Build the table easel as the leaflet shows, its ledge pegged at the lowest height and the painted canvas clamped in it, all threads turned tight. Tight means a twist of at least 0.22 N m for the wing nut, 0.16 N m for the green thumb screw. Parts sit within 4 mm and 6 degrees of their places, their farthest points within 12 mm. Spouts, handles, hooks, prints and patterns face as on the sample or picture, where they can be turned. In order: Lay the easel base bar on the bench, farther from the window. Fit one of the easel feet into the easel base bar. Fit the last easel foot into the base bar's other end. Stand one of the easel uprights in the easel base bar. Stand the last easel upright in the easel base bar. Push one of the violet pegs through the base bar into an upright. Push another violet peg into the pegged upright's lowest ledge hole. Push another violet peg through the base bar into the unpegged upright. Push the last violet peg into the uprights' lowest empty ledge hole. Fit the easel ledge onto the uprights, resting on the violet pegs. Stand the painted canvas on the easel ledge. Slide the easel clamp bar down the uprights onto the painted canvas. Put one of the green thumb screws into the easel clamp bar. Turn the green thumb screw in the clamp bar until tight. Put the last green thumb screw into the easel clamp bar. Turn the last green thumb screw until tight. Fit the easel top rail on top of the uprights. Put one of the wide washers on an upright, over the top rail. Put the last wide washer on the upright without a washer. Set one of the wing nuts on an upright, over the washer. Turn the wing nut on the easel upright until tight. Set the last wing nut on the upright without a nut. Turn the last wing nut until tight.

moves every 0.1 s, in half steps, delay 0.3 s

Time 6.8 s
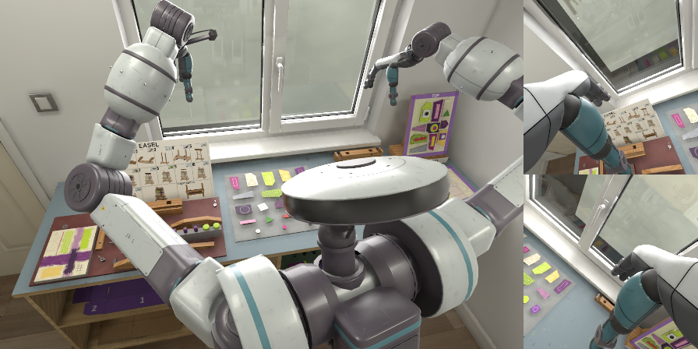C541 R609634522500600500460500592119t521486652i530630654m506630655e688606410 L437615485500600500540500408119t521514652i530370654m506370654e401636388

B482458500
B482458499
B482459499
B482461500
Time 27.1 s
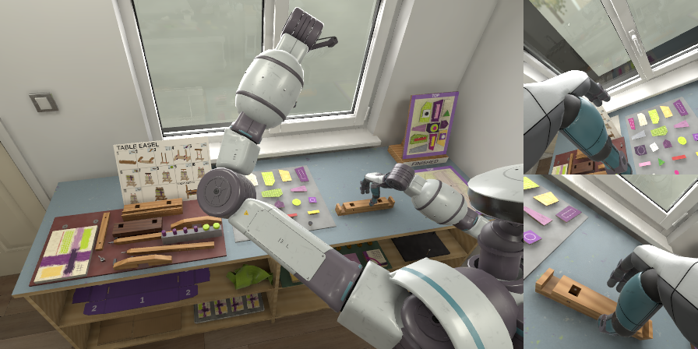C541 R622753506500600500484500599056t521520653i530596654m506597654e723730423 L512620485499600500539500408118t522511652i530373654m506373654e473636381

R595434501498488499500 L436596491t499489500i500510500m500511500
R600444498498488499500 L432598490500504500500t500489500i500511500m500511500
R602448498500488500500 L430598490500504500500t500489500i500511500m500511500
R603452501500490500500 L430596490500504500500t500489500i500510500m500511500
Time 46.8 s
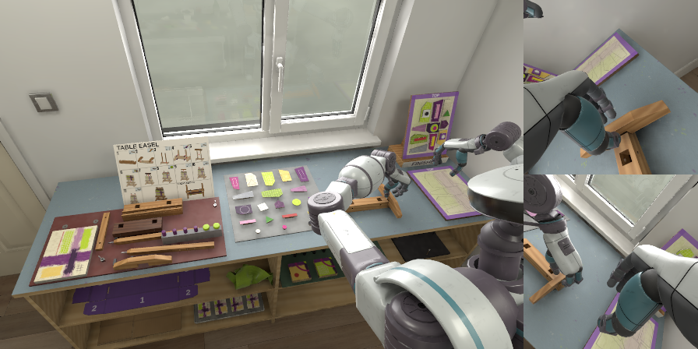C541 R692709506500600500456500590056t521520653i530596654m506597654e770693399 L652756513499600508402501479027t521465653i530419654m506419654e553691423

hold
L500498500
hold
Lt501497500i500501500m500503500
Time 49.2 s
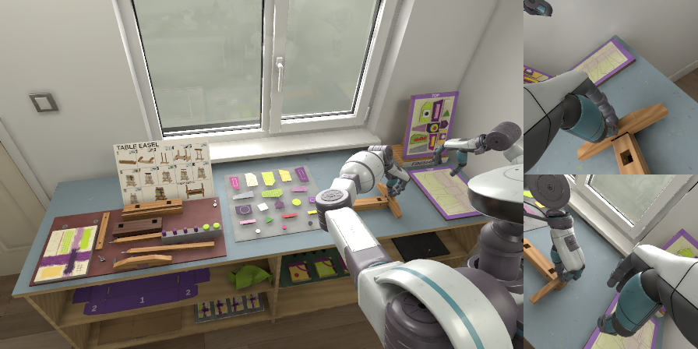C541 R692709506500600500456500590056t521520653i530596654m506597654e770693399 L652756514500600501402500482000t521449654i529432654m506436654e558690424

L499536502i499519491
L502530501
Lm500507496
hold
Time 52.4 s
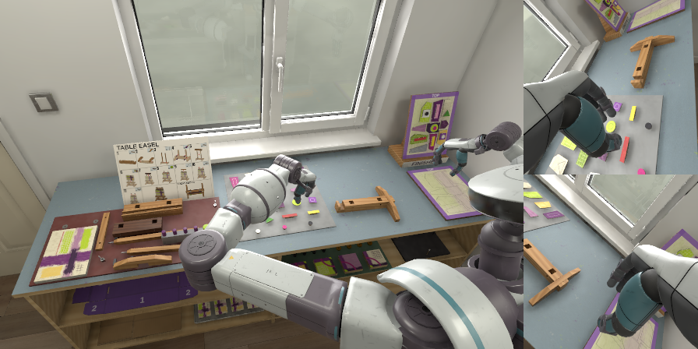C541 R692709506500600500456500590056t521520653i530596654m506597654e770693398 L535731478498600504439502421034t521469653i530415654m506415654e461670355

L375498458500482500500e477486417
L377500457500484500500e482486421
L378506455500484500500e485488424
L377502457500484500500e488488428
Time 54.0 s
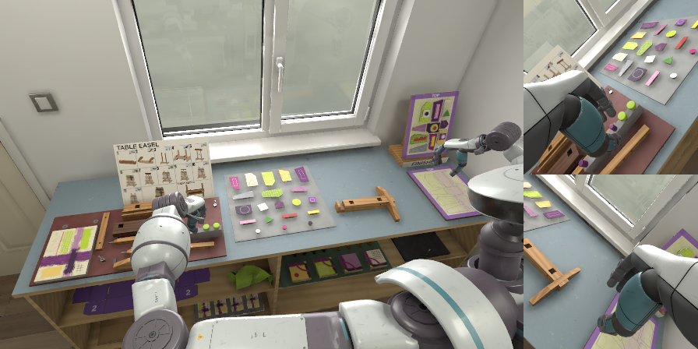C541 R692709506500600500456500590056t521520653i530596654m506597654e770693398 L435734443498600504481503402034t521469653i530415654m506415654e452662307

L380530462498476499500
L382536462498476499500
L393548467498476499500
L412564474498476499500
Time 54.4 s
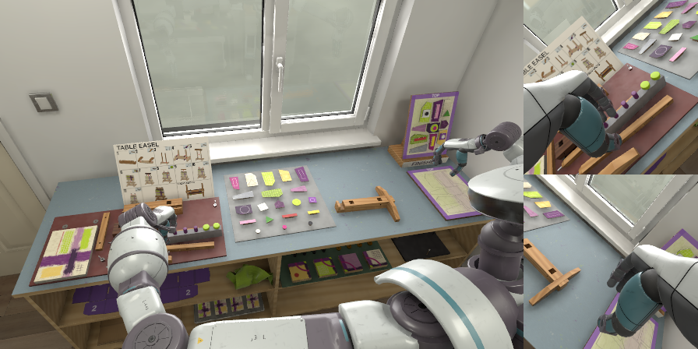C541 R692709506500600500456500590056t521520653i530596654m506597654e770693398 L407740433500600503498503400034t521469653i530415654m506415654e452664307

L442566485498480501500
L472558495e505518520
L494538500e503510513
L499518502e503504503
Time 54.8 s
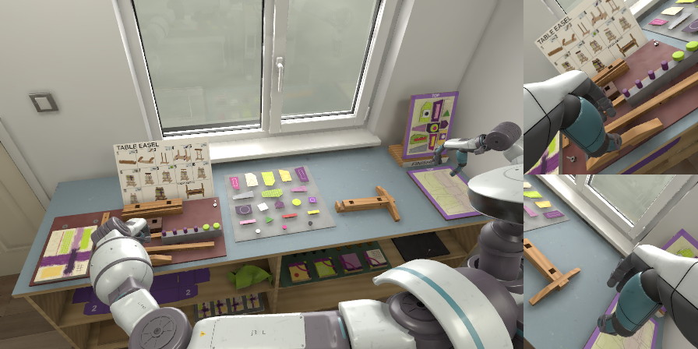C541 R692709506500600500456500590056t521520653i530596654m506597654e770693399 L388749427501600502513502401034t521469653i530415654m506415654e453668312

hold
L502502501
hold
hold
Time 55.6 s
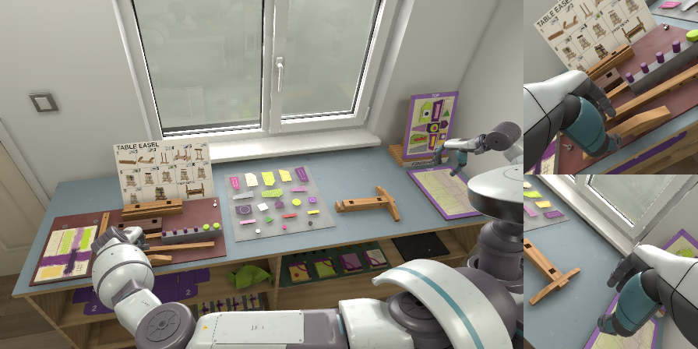C541 R692709506500600500456500590056t521520653i530596654m506597654e770693399 L384758426500600501517501401034t521469653i530415654m506415654e453672315

L500524500
L500518500
L500510500
hold
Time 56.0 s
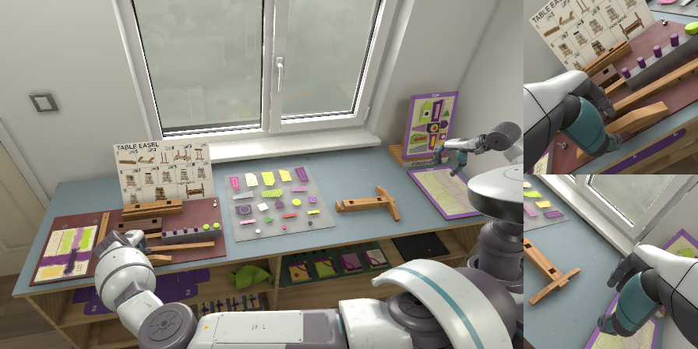C541 R692709506500600500456500590056t521520653i530596654m506597654e770693399 L384763426500600501517501401034t521469653i530415654m506415654e454674316

hold
Lt500499500m500501500
Lt500495500i500504500m500505500
hold
Lm500505500
Lt500497500i500504500m500505500
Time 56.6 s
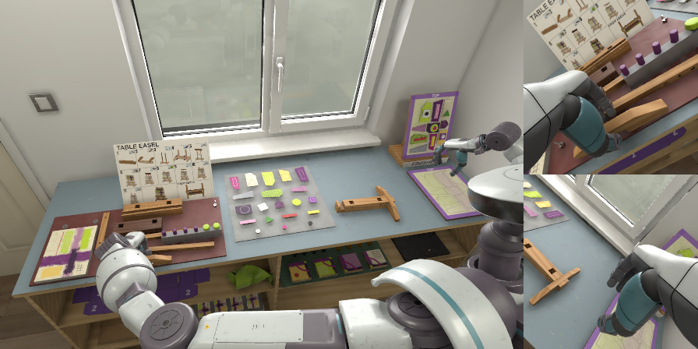C541 R692709506500600500456500590056t521520653i530596654m506597654e770693399 L384765426500600501517501401034t521469653i530415654m506415654e454675317

Lt500497500i500504500m500505500
Lt500497500m500505500
Lt500497500i500504500m500505500
Lt500501500i500504500m500499500
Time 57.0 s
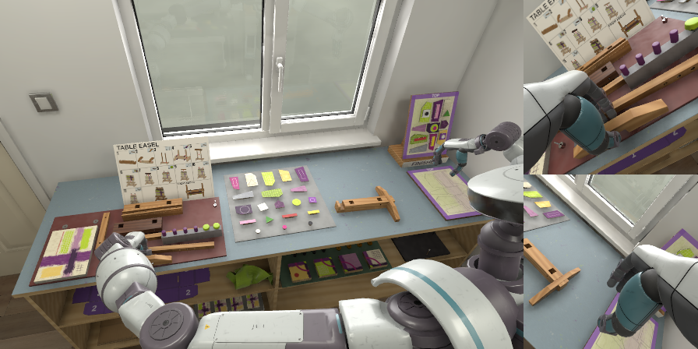C541 R692709506500600500456500590056t521520653i530596654m506597654e770693399 L384765426500600501517501401022t522464653i530420654m506422654e454675317

Li500504500
Lt500499500i500499500m500501499
Lt501486497i499506498m500507498
Lt503473491i499514494m500511496
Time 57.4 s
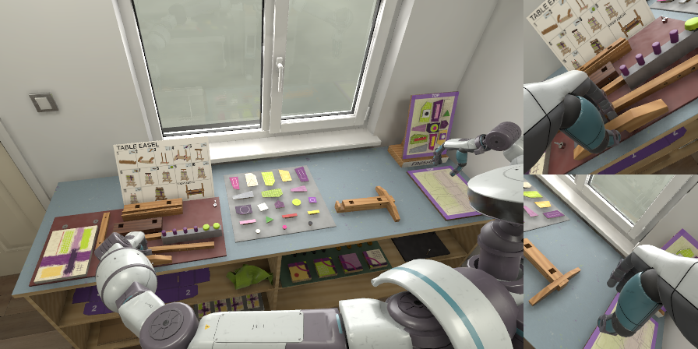C541 R692709506500600500456500590056t521520653i530596654m506597654e770693399 L384765426500600501517501401018t522463653i530424654m506425655e454675317

Lt504465486i499521491m500513495
hold
Lt503468487
Li500521492
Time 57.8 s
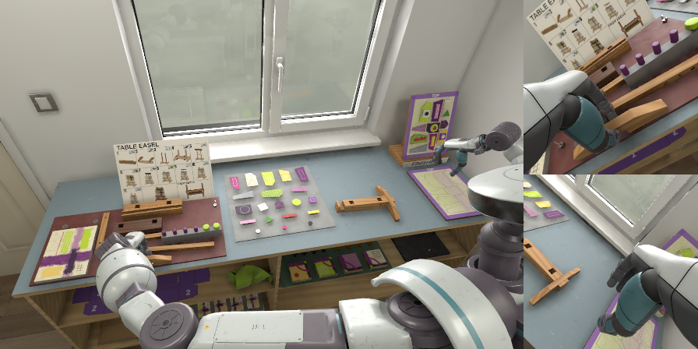C541 R692709506500600500456500590056t521520653i530596654m506597654e770693399 L384765426500600501517501401015t522461653i530425654m506426654e454675317

hold
hold
L500482500
L500464500
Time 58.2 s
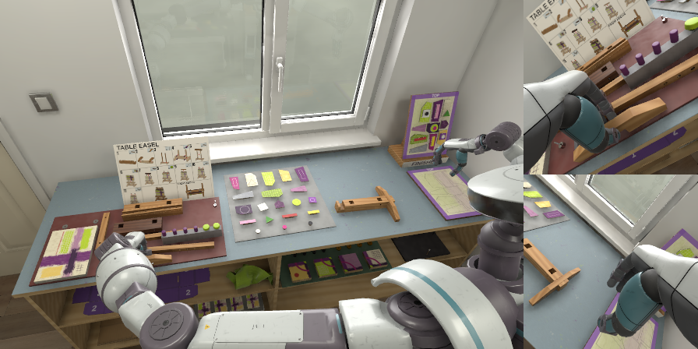C541 R692709506500600500456500590056t521520653i530596654m506597654e770693399 L384765426500600501517501401014t522460653i529425654m505426654e454675317

L498446499
L500440500
L500446500e495472488
L500458500e496476493
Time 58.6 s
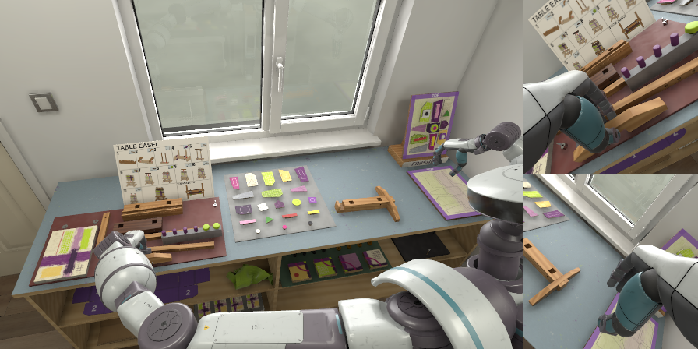C541 R692709506500600500456500590056t521520653i530596654m506597654e770693399 L384760426500600501517501401014t522460653i529425654m505426654e453672314

L498476499
hold
hold
Lt502469487
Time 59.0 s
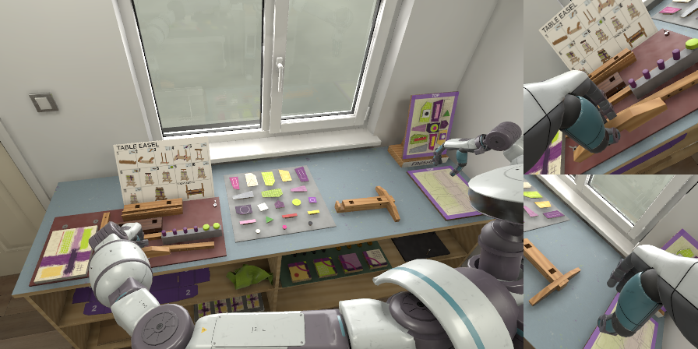C541 R692709506500600500456500590056t521520653i530596654m506597654e770692398 L384751426500600501517501401014t522460653i529425654m505426654e453668313

L504498501
L521498506500504500500
L544496514500508500500
L571494521502514501500
L592490529501518502500
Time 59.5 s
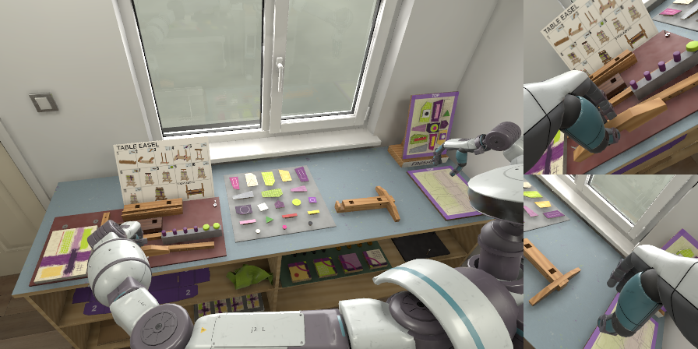C541 R692709506500600500456500590056t521520653i530596654m506597654e770692398 L384750426500600501517501401014t522460652i529425654m505426654e453668312

L605488532502520501500e497486479
L611486536502520501500
L611486536502520501500
L610484538502522501500
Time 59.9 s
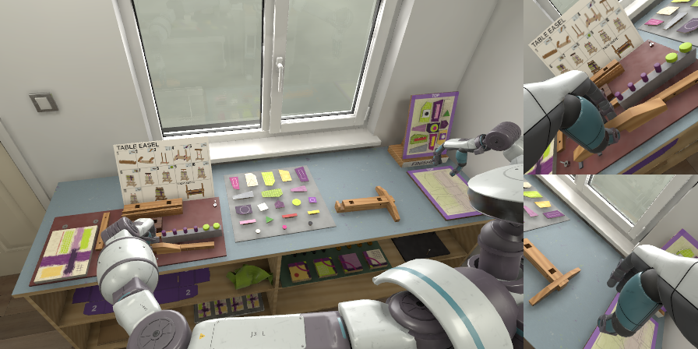C541 R692709506500600500456500590056t521520653i530596654m506597654e770693399 L400748431499600502506502400014t522460652i529425654m505426654e452666307

L611486536500522500500
L610484538500520500500t501469488m501513494e499494512
L609484540500520500500e500494516
L609482540502520499500e499496520
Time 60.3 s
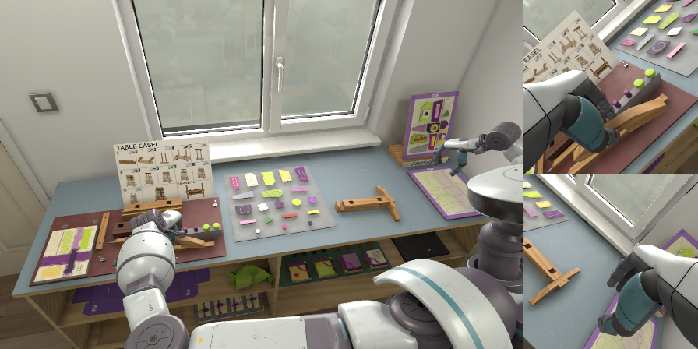C541 R692709506500600500456500590056t521520653i530596654m506597654e770693399 L420746437498600503494503400014t522460652i529425654m505426654e452665306

L610484538500522500500
L610482538500522500500
L609480542500520500500
L608482539500520500500
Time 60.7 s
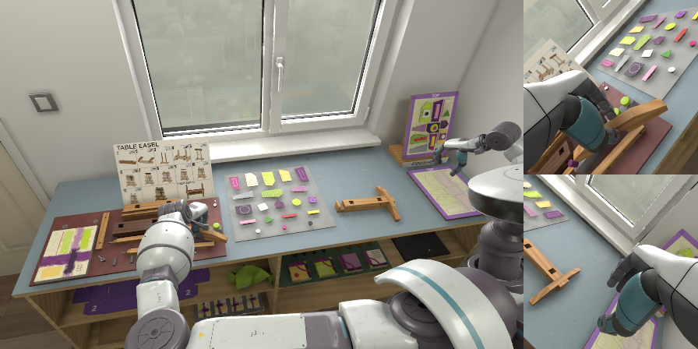C541 R692709506500600500456500590056t521520653i530596654m506597654e770693399 L446742446497600504477503403014t521460653i529426654m505426654e452664310

L609482542500522500500e502502546
L608484539500522500500e503500551
L609482542500520500500e506504555
L609484540500520500500e509508558
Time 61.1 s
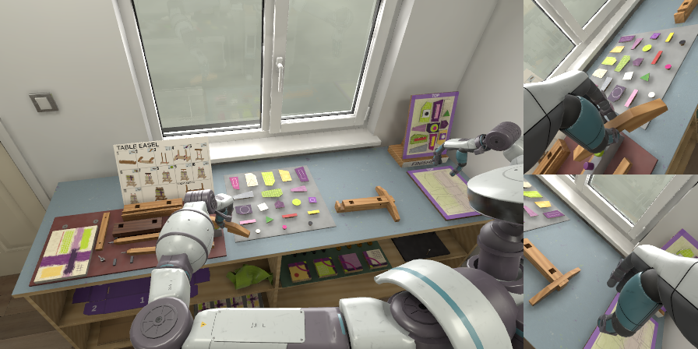C541 R692709506500600500456500590056t521520653i530596654m506597654e770693399 L468738454497600504463503407014t521460653i529426654m505426654e452666319

L607484541501522498500e510508563
L607486541501522498500e513508568
L609486542500522500500e516508573
L608482543500522500500e519506576
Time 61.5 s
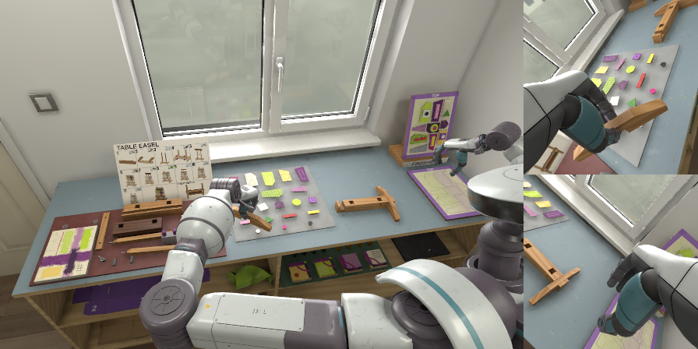C541 R692709506500600500456500590056t521520653i530596654m506597654e770692399 L488735462497600505451502413014t521460653i529426654m505426654e453667328

L609486542500522500500e524508579
L609488542500522500500e528508582
L608488543500524500500e532508583
L607494541498524499500e537508586
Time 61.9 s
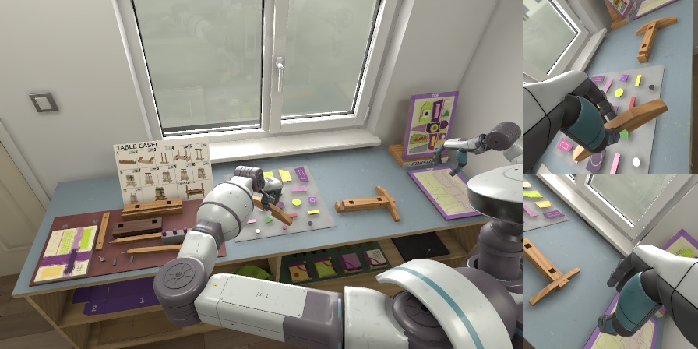C541 R692709506500600500456500590056t521520653i530596654m506597654e770692399 L511732470498600505438502422014t521460653i529426654m505426654e456668342

L608490545500524500500e543506588
L608494543500524500500e547508587
L609500542500526500500e553512589
L608500543500526500500e557512588
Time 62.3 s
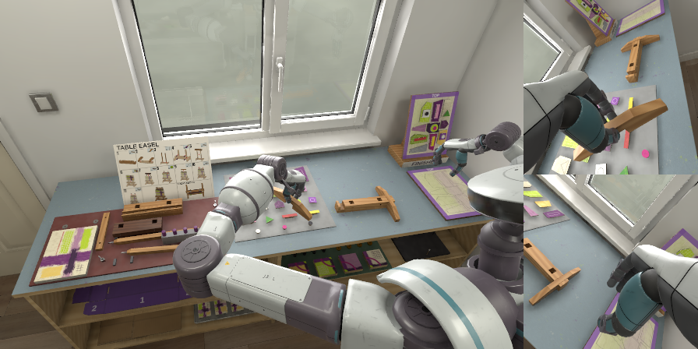C541 R692709506500600500456500590056t521520653i530596654m506597654e770692399 L536730480498600505424502435014t521460653i529426654m505426654e465670365

L608504545501526498500e566514588
L608510545501528498500e572516586
L606518545499530498500e581520586
L605528542499532498500e587526583
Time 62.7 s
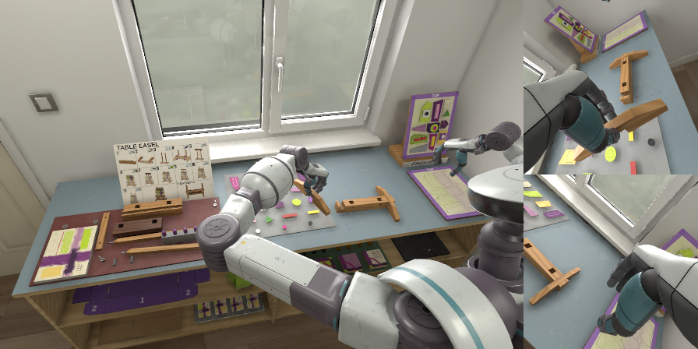C541 R692709506500600500456500590056t521520653i530596654m506597654e770692399 L556730488499600504415501448014t521460653i529426654m505426654e474672379

L598540543499532498500
L591548541501532498500
L568566531499528498500
L544574520500522500500t500469488m502514493e567538535
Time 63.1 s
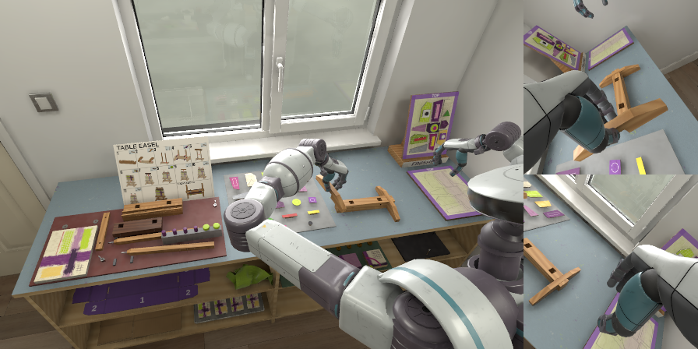C541 R692709506500600500456500590056t521520653i530596654m506597654e770692399 L578734497501600503405502468014t521460653i529426654m505426654e490676396

L520564510500512500500e539528517
L508548502e518520503
L500526500
hold
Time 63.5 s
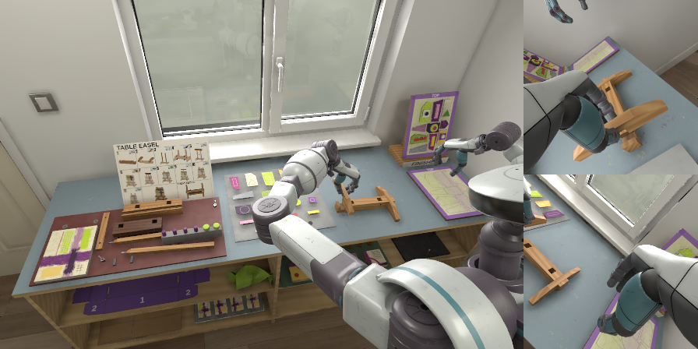C541 R692709506500600500456500590056t521520653i530596654m506597654e770692399 L593746504503600501401503487014t521460653i529426654m505426654e508684408

hold
hold
L498502499500496500500
L498504499500494500500
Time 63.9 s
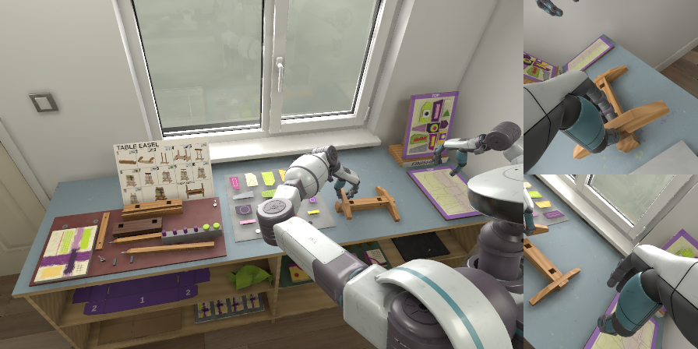C541 R692709506500600500456500590056t521520653i530596654m506597654e770693399 L594753505503600502401503489014t521460653i529427654m507426654e511687408

L499506498499494502500
L502504499499494502500
L502506501
L500510500500496500500
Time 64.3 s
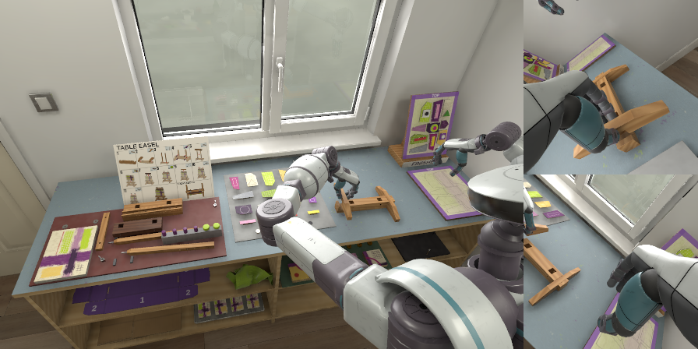C541 R692709506500600500456500590056t521520653i530596654m506597654e770693399 L594753505503600502401503487014t521460653i529427654m507426654e510687408

L500518500500496500500
L500524500
L498530499t502469488i500519492
L498536499
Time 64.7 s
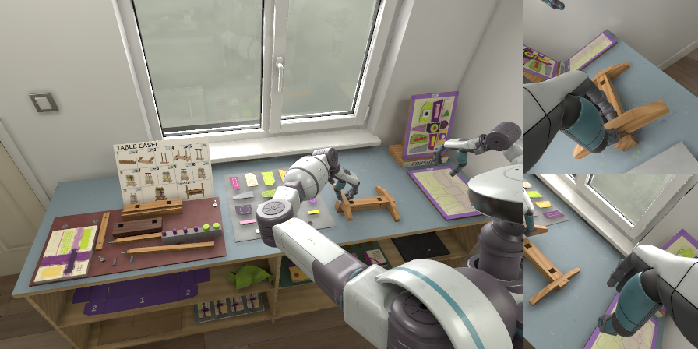C541 R692709506500600500456500590056t521520653i530596654m506597654e770693399 L594755504502600501401502483014t521460653i529427654m507426654e510688407

L499534502
L500532500
L498522499
L498514499
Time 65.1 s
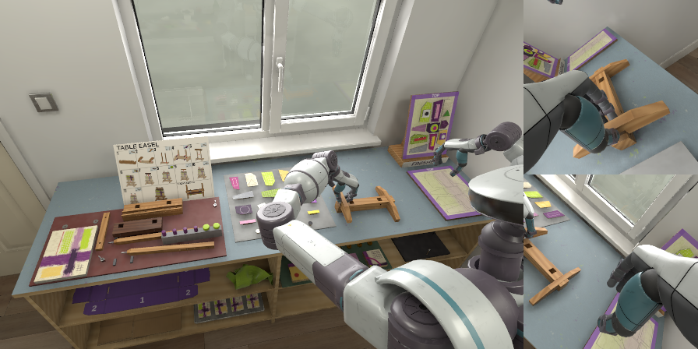C541 R692709506500600500456500590056t521520653i530596654m506597654e770693399 L594759504502600502402502482014t521460653i530427654m507426654e511691407

hold
hold
L500512500497500503500
L502512501497498510500
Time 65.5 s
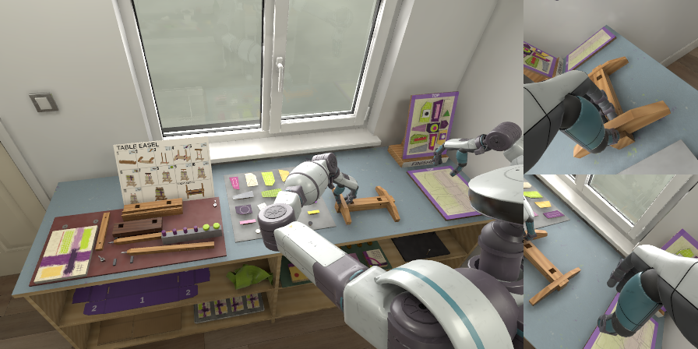C541 R692709506500600500456500590056t521520653i530596654m506597654e770693399 L594761505502600502402502483014t520460653i531427654m507426654e512691407

L504510501497498512500t503468488e508480515
L506510502497498512500
L504510501498498506500
L500510500501498498500
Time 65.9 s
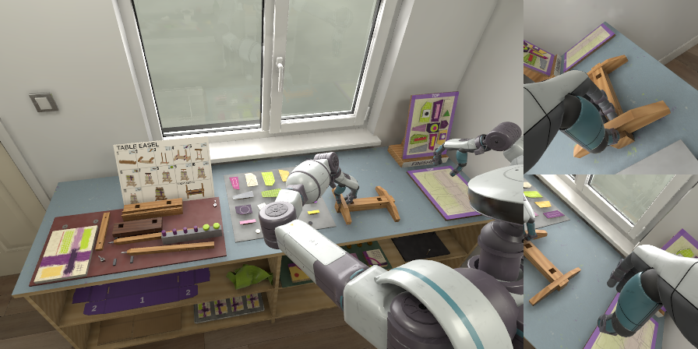C541 R692709506500600500456500590056t521520653i530596654m506597654e770693399 L594761505498600501402498482014t520460653i531427654m507426654e512690408

L498510499501500490500
L496512499502500486500
L496514499501500488500
L496514499501500490500t504468488i499518493
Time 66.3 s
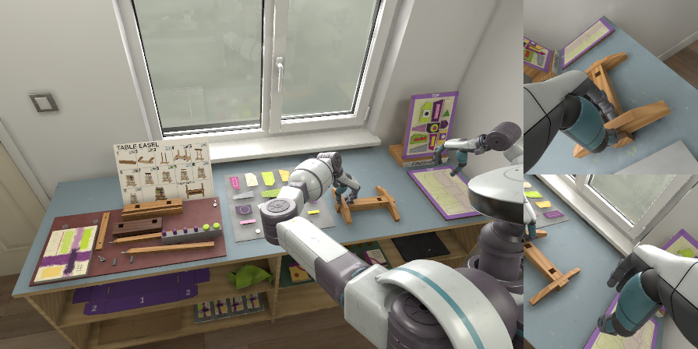C541 R692709506500600500456500590056t521520653i530596654m506597654e770693399 L595761505497600500402497481014t521461653i531427654m507426654e513689409

hold
L498512499501500496500
hold
L498512499
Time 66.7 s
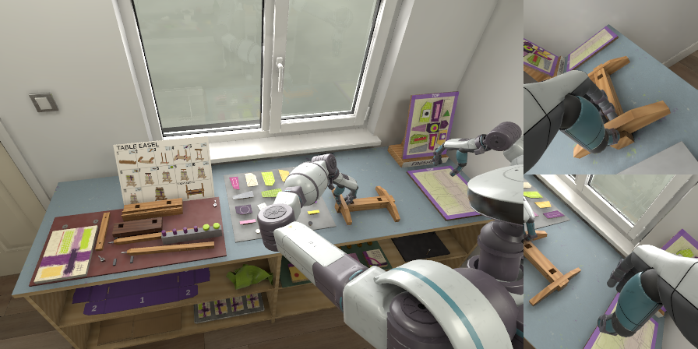C541 R692709506500600500456500590056t521520653i530596654m506597654e770693399 L594762505504600501402504480014t521460653i531427654m507426654e511692407

L498510499
L498506499
L498502499500500500500t503476492i499514495m500511496
L500500500t501492498i499505499m500504499
Lt499500500i500499500m500499500
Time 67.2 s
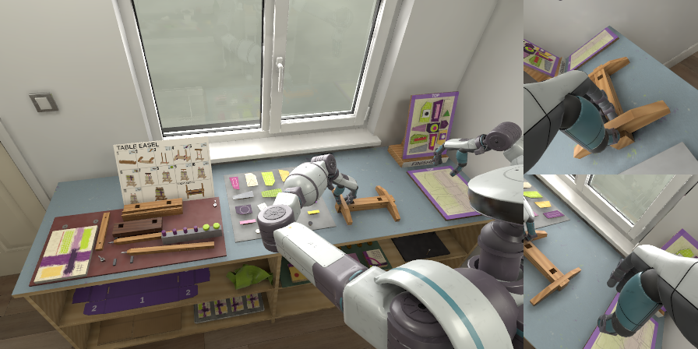C541 R692709506500600500456500590056t521520653i530596654m506597654e770693399 L595762505504600502402504481014t521460653i531427654m507426654e511692406

Lt500501500
hold
Lt500500499i500499500m500499500
Lt500502500i500497500m500497500
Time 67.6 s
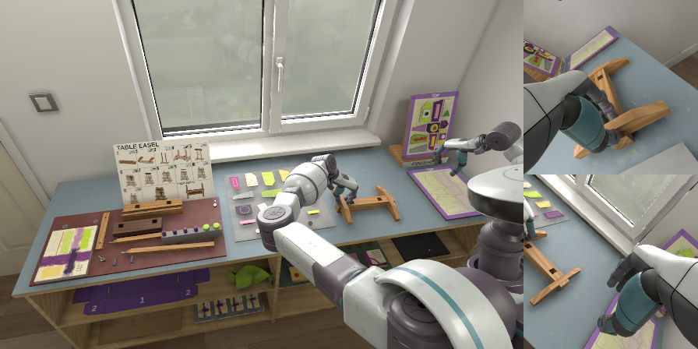C541 R692709506500600500456500590056t521520653i530596654m506597654e770693399 L595762505504600502402504481017t521462653i531425654m507425655e511692406

Lt500504500i500496500m500495500
Lm500497500
Lt500501500m500498500
L500500500i499498500
L498492499499502502500m499499500
L498482499499504504500
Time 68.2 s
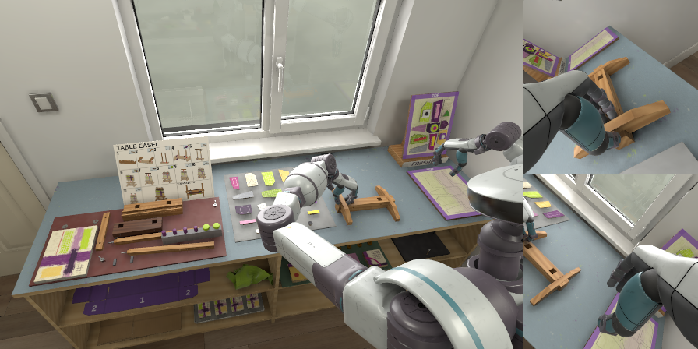C541 R692709506500600500456500590056t521520653i530596654m506597654e770693399 L594762505504600502402504481026t521466653i531421654m507420655e511692406

L498474499498504506500
L499478498498504506500
L498486499
L500496500
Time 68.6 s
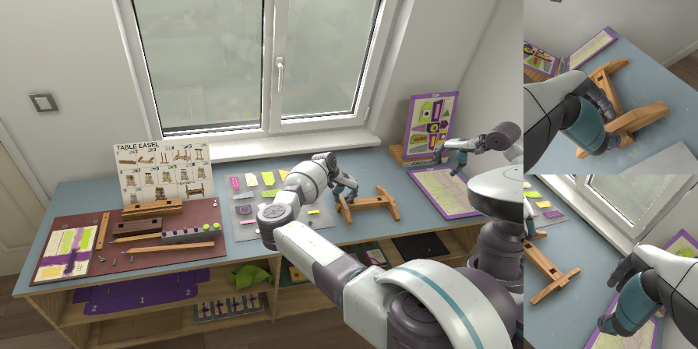C541 R692709506500600500456500590056t521520653i530596654m506597654e770693399 L594759505502600501402502482026t521466653i530419654m506419655e511690407

hold
Lt500499500m500502500
Lt500496500i500504500m500505500
Lm500505500
Lt500496500m500505499
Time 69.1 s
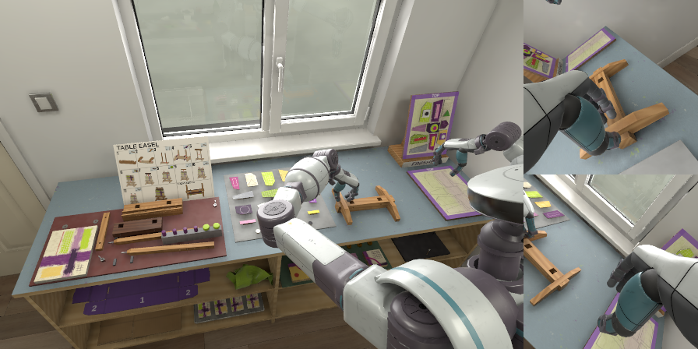C541 R692709506500600500456500590056t521520653i530596654m506597654e770693399 L594757505500600501401500484026t521466653i530419654m506419655e511689408

Lt500496500i500504500m500505500
Li500504500m500505500
Lt500496500i500504500m500504500
Lt500496500i500504500m500505500
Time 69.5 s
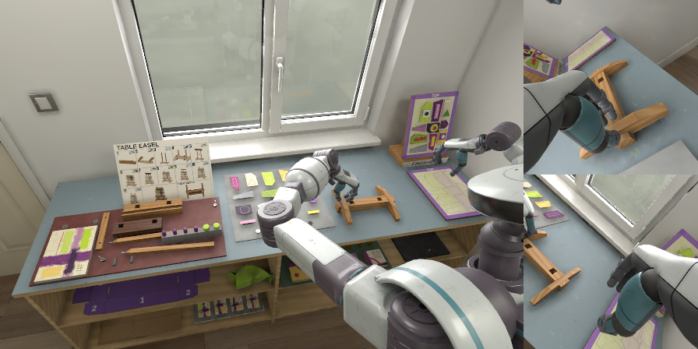C541 R692709506500600500456500590056t521520653i530596654m506597654e770693399 L594757505500600501401500484018t521462653i530423654m506424654e511689408

Lt500496500i500504500m500505500
Lt500496500i500504500m500505500
Lt500496500i500504500m500504500
Lt500496500i500504500
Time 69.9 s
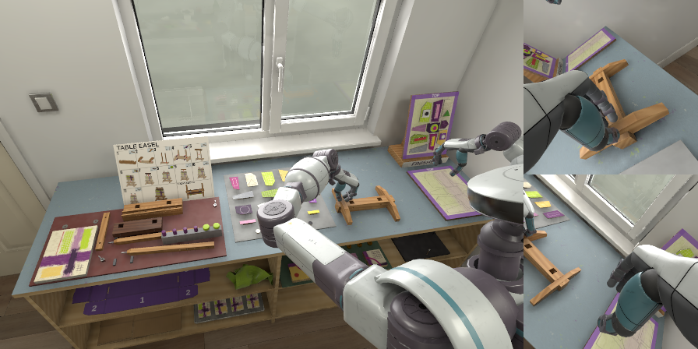C541 R692709506500600500456500590056t521520653i530596654m506597654e770693399 L594757505500600501401500484009t521457653i530427654m506430654e511689408

L500502500t500496500i500505500
L500510500t500496500
L500520500t500497499i500502499m500502499e506502502
L500528500t501487495i500509496m500505497e506506502
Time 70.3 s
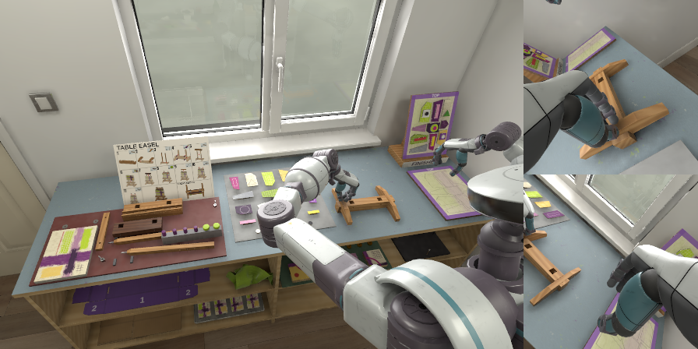C541 R692709506500600500456500590056t521520653i530596654m506597654e770693399 L594757505500600501401500484000t521452653i530433655m506435655e511689408

L498538499t502482493i499511495m500505497
L498544499t501491497i499506498m500502499
L499526502t501499500i500501500m500498501
Lt501497499i500502499m500499501
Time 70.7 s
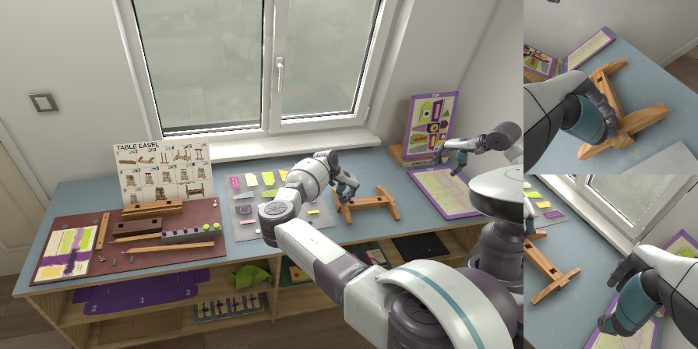C541 R692709506500600500456500590056t521520653i530596654m506597654e770693398 L594760504500600501401501484000t521449652i530435654m506438653e512690408

Lt502487494i500509496m501504498
L498526501t503475488i499517492m501508496
Lt504471485i499519491m501509495
L496520499t504472487i499518492m501509496
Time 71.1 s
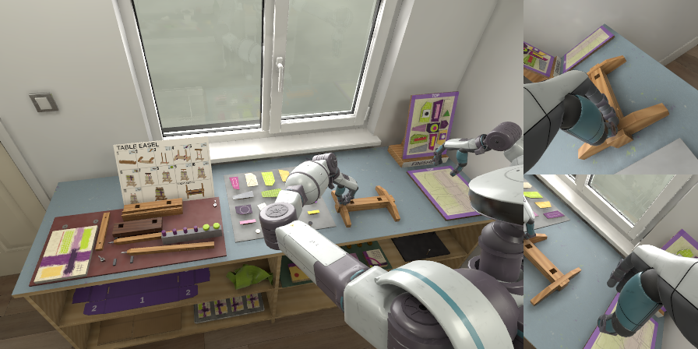C541 R692709506500600500456500590056t521520653i530596654m506597654e770693399 L594762504501600501401501483000t521448652i530436654m506437653e513691408

L498504501t504477490i500515494m500507498
L501482502t504479492i499513494m500504498
L520456503t503480492i494509496m500505497
L544440507t504479491i496512494e513464520
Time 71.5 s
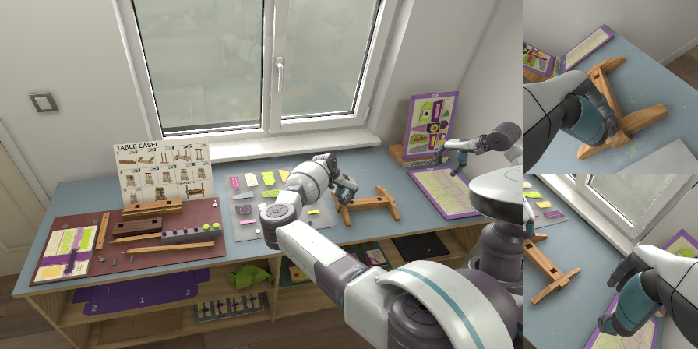C541 R692709506500600500456500590056t521520653i530596654m506597654e770693398 L594762504501600501401501483000t521447651i534439653m507440653e513691408

L576458510t505478490i498515493e541472534
L601482517t505477490i498516492m500507496e564486540
L613502518t505476489i497516492e578500540
L612498522t505476489i496516492m501507496e583498537
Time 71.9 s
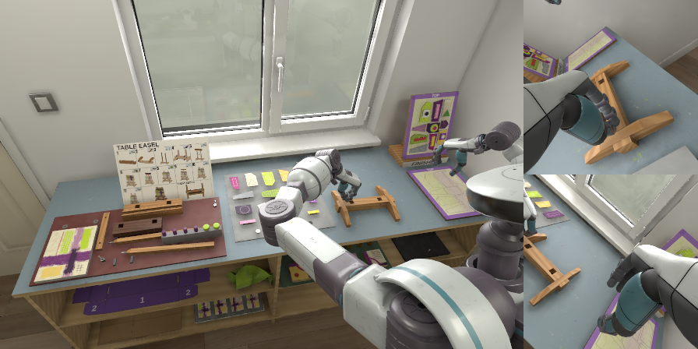C541 R691709506500600500456500590056t521520653i530596654m506597654e770692399 L599754506500600501401501483000t520445651i531437654m506439653e515686411

L611496519t505476489i496516492e586496535
L609496517t505482492i498513494m501505497e589496532
L609498517t502490495i496507497m500503498e594496529
L609500519t501497498i496502499m499501500e597496526
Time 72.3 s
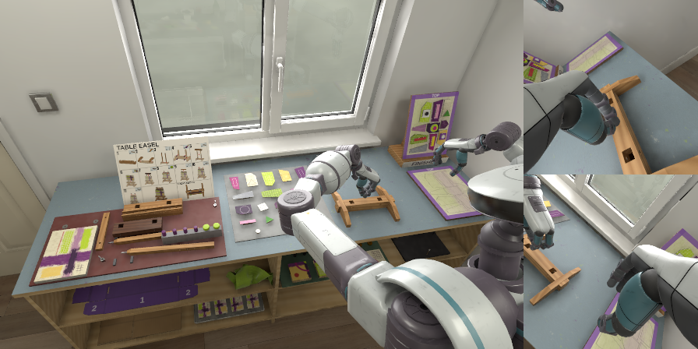C541 R692709507500600500456500590056t521520653i530596654m506597654e770692399 L622753510500600500401500484000t520444650i532438653m506439653e533685419

L595516515t501504500i500499500m499498501e590504518
L572532511t501505501i500498501m499497502
L539542508t501505501
L514548502i500498501
